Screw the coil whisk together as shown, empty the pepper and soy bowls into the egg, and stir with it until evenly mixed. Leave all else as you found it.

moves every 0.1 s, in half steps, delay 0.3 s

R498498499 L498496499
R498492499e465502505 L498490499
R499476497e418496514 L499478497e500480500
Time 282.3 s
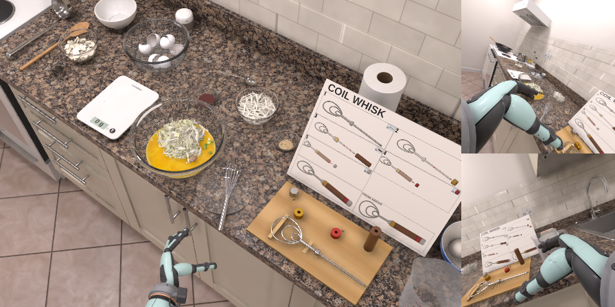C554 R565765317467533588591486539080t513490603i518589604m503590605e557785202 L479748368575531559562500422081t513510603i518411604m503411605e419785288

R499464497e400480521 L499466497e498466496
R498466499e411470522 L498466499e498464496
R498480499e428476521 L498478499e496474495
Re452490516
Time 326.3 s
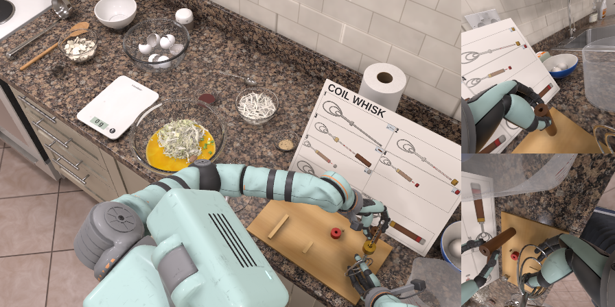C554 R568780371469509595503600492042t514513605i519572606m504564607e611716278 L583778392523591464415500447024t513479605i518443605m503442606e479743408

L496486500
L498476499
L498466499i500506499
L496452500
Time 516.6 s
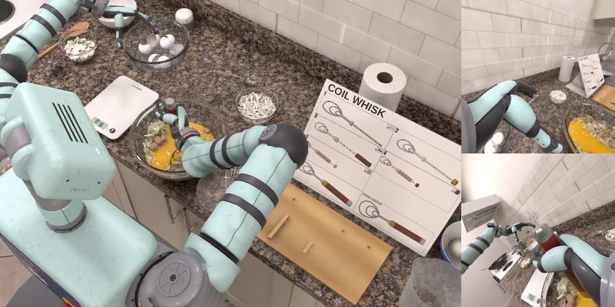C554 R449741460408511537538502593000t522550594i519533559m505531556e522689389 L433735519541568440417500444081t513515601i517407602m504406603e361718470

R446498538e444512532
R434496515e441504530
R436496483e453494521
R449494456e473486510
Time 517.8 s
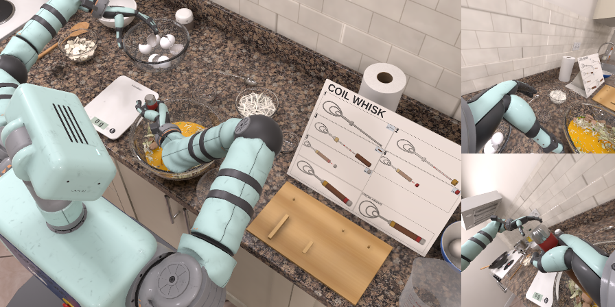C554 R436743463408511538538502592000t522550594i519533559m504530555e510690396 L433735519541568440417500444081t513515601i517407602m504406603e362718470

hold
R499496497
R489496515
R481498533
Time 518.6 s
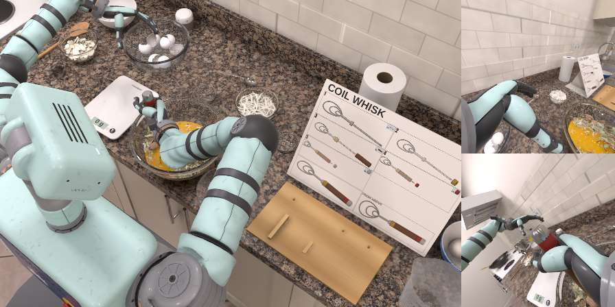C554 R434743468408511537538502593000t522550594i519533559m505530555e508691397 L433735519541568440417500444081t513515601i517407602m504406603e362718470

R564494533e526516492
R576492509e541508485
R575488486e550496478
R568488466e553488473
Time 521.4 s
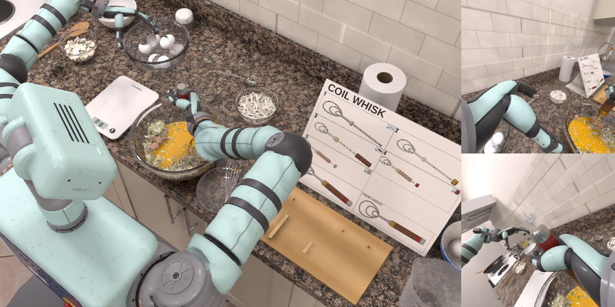C554 R455742471408511538539502592000t525551593i519533559m505531556e525694388 L433735519541568439417500444081t513515601i517407602m504406603e361718470

R426500487m499504495e450500534
R425502510m498504495e441508537
R434502533m499503493e443514534
R448504550m500503493e445522531
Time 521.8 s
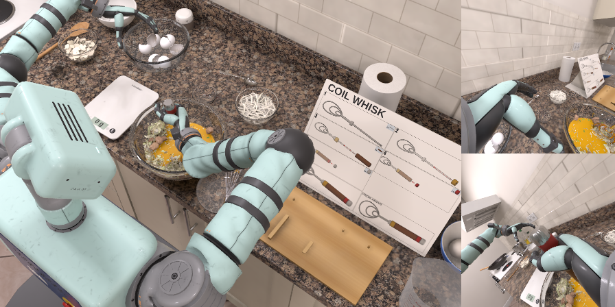C554 R447741458408511538538501592000t525551593i518533559m505532556e523690389 L433735519541568440417500444081t513515601i517407602m504406603e361717470

R469502561m502503492e456526523
R493500568e467528518
R521498563e489528507
R547496550e510526499
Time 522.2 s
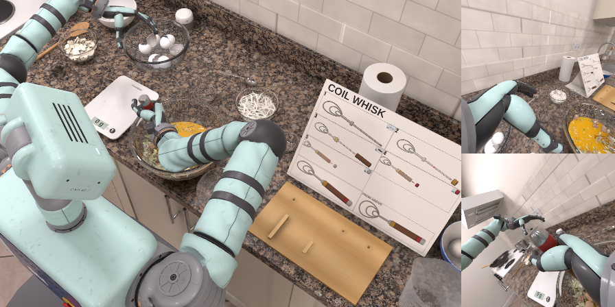C554 R432743465408512537537501593000t526551592i518533560m503532555e511693396 L433735519541568439417500444081t513515601i517407602m504406603e361718470

R568494523e533514487
R576496496e551508476
R571494470e557498470
R559492451e553488468
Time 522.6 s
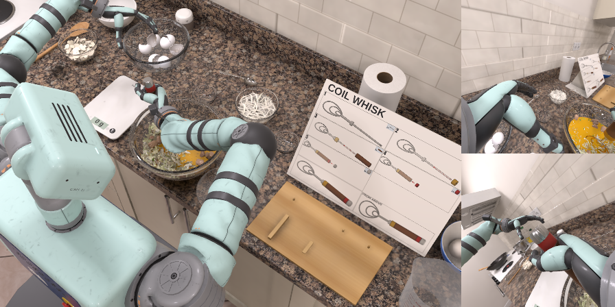C554 R434743477408512537537502593000t526551592i519533559m505530554e509698397 L433735519541568440417500444081t513515601i517407602m504406603e361717470

R540490435e546480469
R520488426e538476471
R488488428e519478483
R461490436e498482499
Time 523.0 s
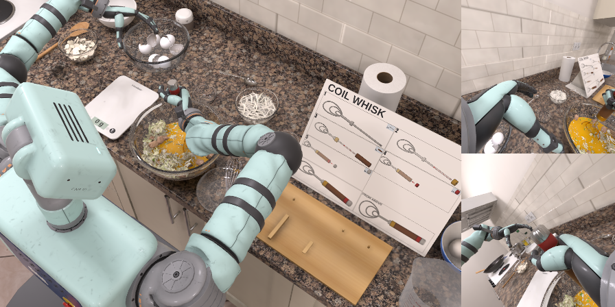C554 R451743474408511538538502592000t526551592i519533559m505531554e521697391 L433735519541568439417500444081t513515601i517407602m504406603e361717470

R438494455e477490516
R426496476e454494531
R425496502e441500537
R430500524e437508537
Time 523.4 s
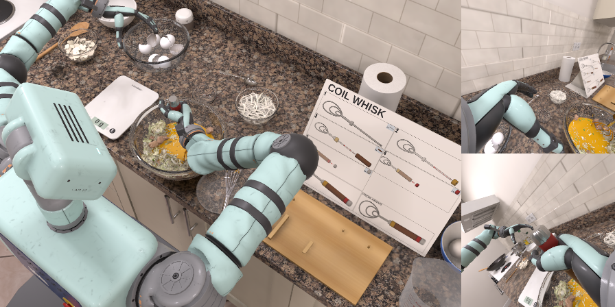C554 R450741459408511538538501592000t526551592i518533559m505531555e526693387 L433735519541568440417500444081t513515601i517407602m504406603e361717470

R444504544e445518531
R461502558e451520525
R485502565e464528518
R509502568e483532509
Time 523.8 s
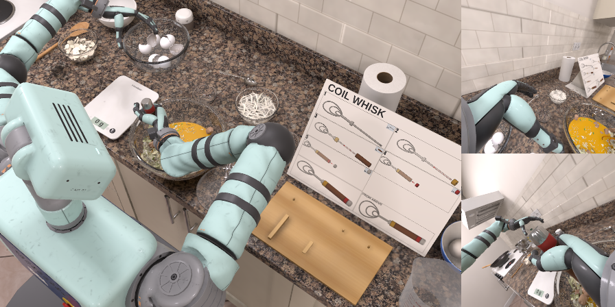C554 R434742460408512537538501593000t526551592i518533559m505531554e514693394 L433735519541568439417500444081t513515601i517407602m504406603e361718470

R537500556e505528499
R556498539e520524493
R541496517e517516494
R515496502e503504499
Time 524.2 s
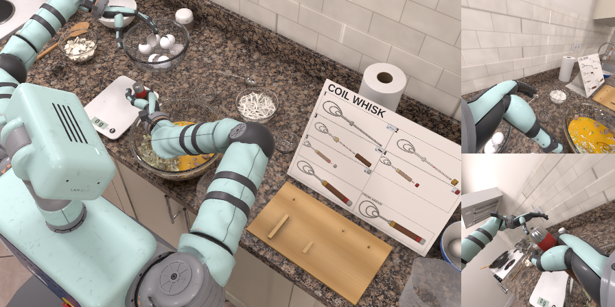C554 R429743474408512537537502593000t526552592i519533559m505530553e507698398 L433735519541568440417500444081t513515601i517407602m504406603e361717470

hold
hold
hold
hold
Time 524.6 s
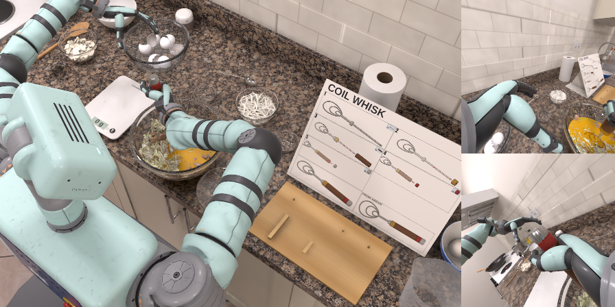C554 R437743480408512537538502593000t526552592i519533559m505530553e510701397 L433735519541568439417500444081t513515601i517407602m504406603e361717470

R501494498502500501500
hold
hold
hold
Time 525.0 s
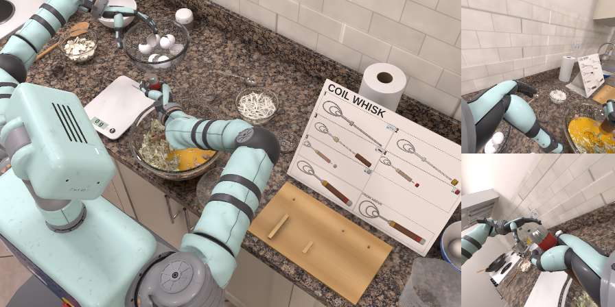C554 R437743480408512538538502592000t526552592i519533559m505530553e510701397 L433735519541568439417500444081t513515601i517407602m504406603e361717470

R498496496
hold
R501496494
R517496487
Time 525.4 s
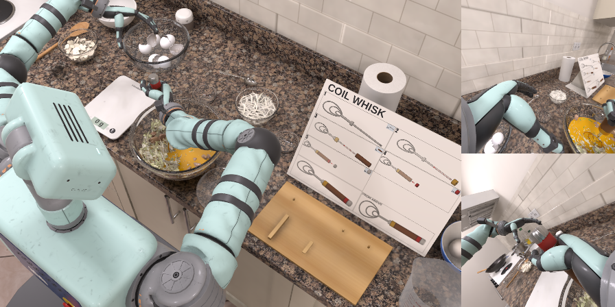C554 R437743480408511538538502592000t526552592i519533559m505530553e510701397 L433735519541568439417500444081t513515601i517407602m504406603e361717470

R533496475
R532496456
R522496443
R488496442
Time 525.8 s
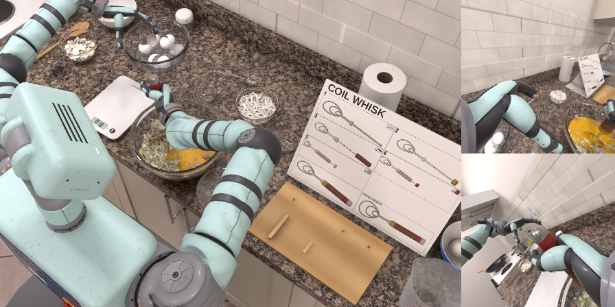C554 R438743479408511538538502592000t526552592i519533559m505530554e512701396 L433735519541568439417500444081t513515601i517407602m504406603e361717470

R453496450
R430494478e454490524
R422490510e436492530
R432488537e436502527
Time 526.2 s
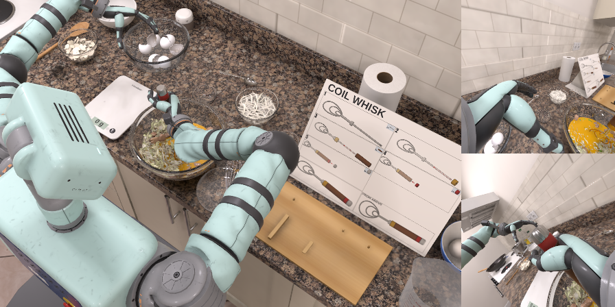C554 R442743469408511538538502592000t526552592i519533559m505530554e518698393 L434735519541568439417500444081t513515601i517407602m504406603e361717470

R449488556e438512524
R475490567
R500490572
R529492565
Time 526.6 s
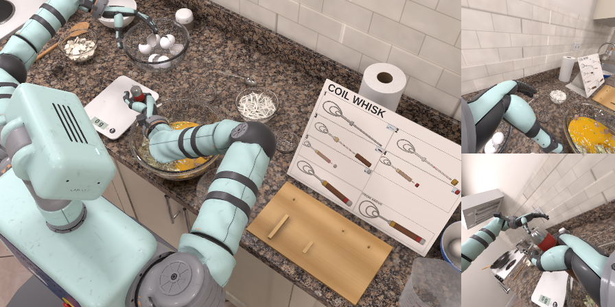C554 R426742471408511537538501593000t526552592i518533559m505530554e506697398 L433735519541568439417500444081t513515601i517407602m504406603e361717470

R554496550
R573500522
R582502494
R576504468e563504474
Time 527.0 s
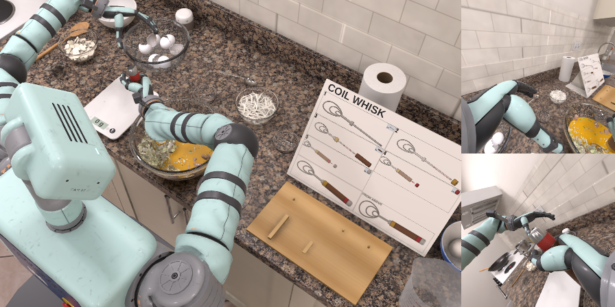C554 R425741486408512537537502593000t526552592i519533559m506529553e500703401 L433735519541568440417500444081t513515601i517407602m504406603e361717470

R562504446
R539502430
R517500420
R484496424
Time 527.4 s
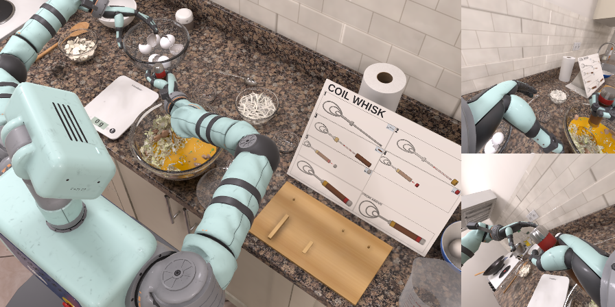C554 R442742487408511538538502592000t526552592i519533559m505530553e512706396 L433735519541568439417500444081t513515601i517407602m504406603e361717470

R457496435
R436496463
R423498490
R424494519e434498533
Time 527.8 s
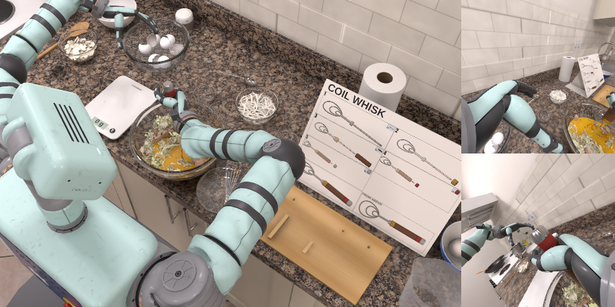C554 R446743472408511538539502592000t526552592i518533559m505530554e521701391 L433735519541568440417500444081t513515601i517407602m504406603e361717470

R435488541e431500531
R455488557e440508523
R475488567
R506488569
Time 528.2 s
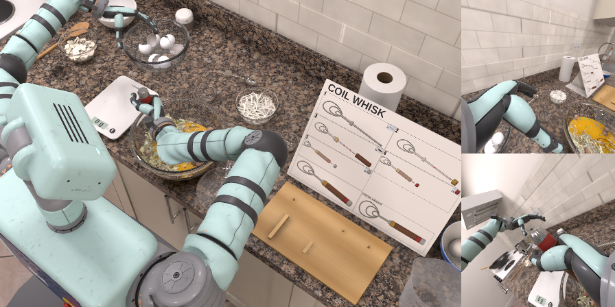C554 R432743469408511537538501593000t526552592i518533559m505530554e511700396 L433735519541568439417500444081t513515601i517407602m504406603e361717470

R537490563
R563494543
R578498517
R580500489
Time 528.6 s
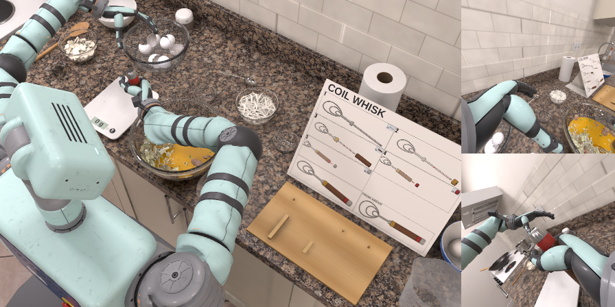C554 R424741482408511537537502593000t526552592i519533560m505529553e501704400 L433735519541568440417500444081t513515601i517407602m504406603e361717470

R574502464
R558504441e566492467
R536504426e559484467
R508500419e538478478
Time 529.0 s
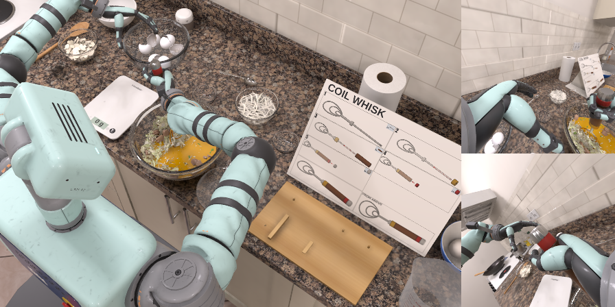C554 R440741490408511538538503592000t527552592i519533559m506529553e510709397 L433735519541568439417500444081t513515601i517407602m504406603e361717470

R482498420
R454496441
R430498466
R421496496
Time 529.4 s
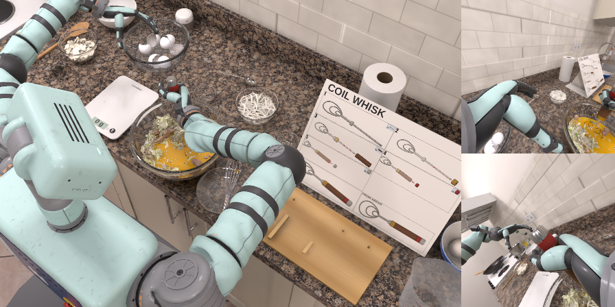C554 R448743476408511538539502592000t527552592i518533559m505530553e523705390 L433735519541568439417500444081t513515601i517407602m504406603e361717470

R423496520
R438492543
R456488560
R483488569e450514517
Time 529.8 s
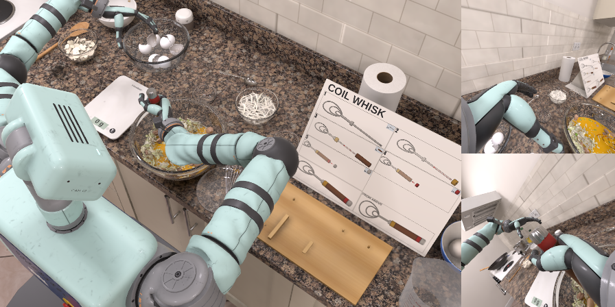C554 R435743469408511538538502592000t527552592i518533559m505530553e517703394 L433735519541568439417500444081t513515601i517407602m504406603e361717470

R513488570
R544488556
R567492536
R580496510
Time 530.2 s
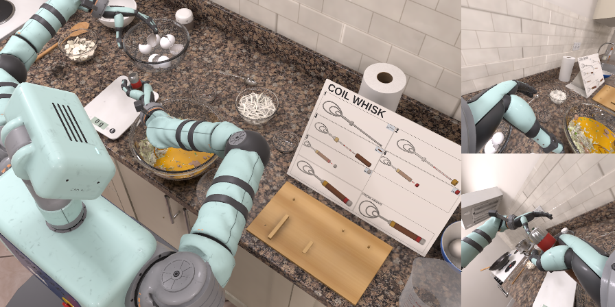C554 R425742482408511537537502593000t527552592i518533559m505530553e504706399 L433735519541568439417500444081t513515601i517407602m504406603e361717470

R582498486
R570500460
R554502439
R531504423
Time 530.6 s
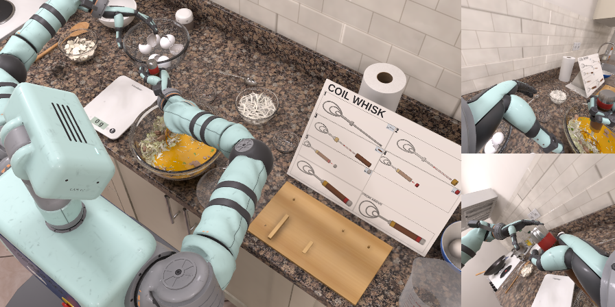C554 R438741491408511538538503592000t527552592i519533559m506529553e509711397 L433735519541568439417500444081t513515601i517407602m504406603e361717470

R506504418
R475500428e514474492
R448498442e486474513
R429496470
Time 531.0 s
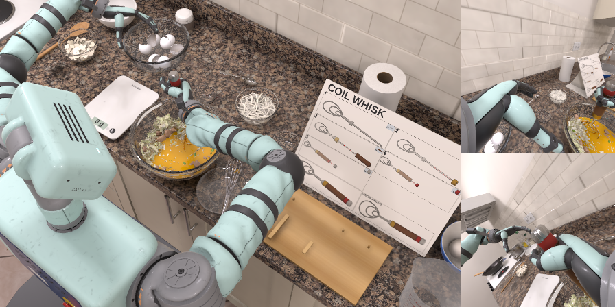C554 R450742479408511538539502592000t527552592i518533559m505530553e523710389 L433735519541568439417500444081t513515601i517407602m504406603e361717470

R422496499
R427496527
R441496542
R465494528
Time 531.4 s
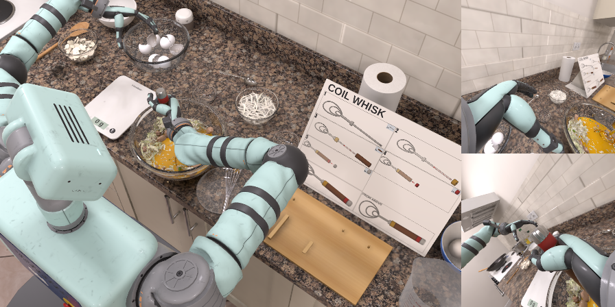C554 R440743468408511538538502592000t527552592i518533560m505530553e522705391 L433735519541568439417500444081t513515601i517407602m504406603e361718470

R489496507
hold
hold
hold
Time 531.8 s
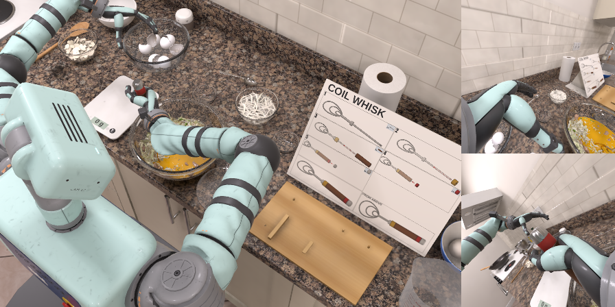C554 R428743475408511537538502593000t527552592i518533559m505530553e510706397 L433735519541568439417500444081t513515601i517407602m504406603e361718470

R499496497
hold
R498498499
hold
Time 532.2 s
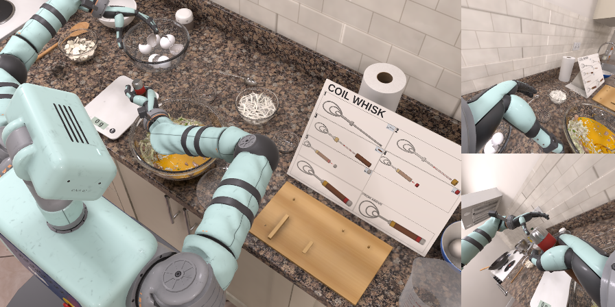C554 R428743475408511537538502593000t527552592i518533559m505530553e510706397 L433735519541568440417500444081t513515601i517407602m504406603e361718470

hold
hold
hold
R494492515
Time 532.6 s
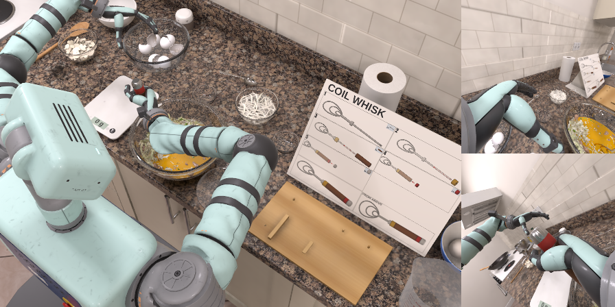C554 R427743476408511537538502593000t527552592i518533559m505530553e509706397 L433735519541568439417500444081t513515601i517407602m504406603e361718470

R491490536
R501488554
R521488563
R546490548
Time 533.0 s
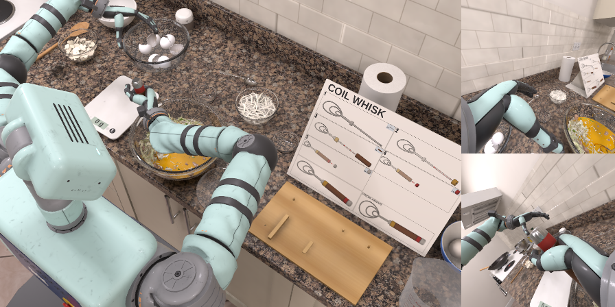C554 R427743476408511538538502592000t527552592i518533559m505530553e508707398 L433735519541568440417500444081t513515601i517407602m504406603e361718470

R567492525
R573496494
R569502464
R552504442e559492470
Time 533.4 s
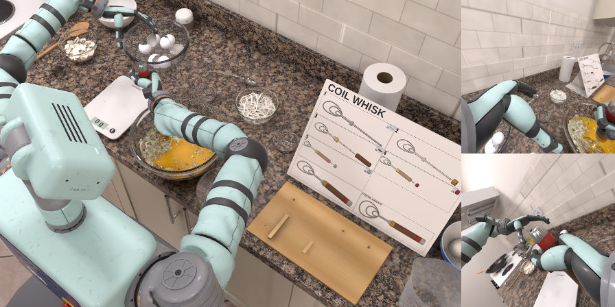C554 R431741490408511537538503593000t527552592i519533560m506529553e506712398 L433735519541568439417500444081t513515601i517407602m504406603e361718470

R532506429
R514502420
R496500419
R468498440
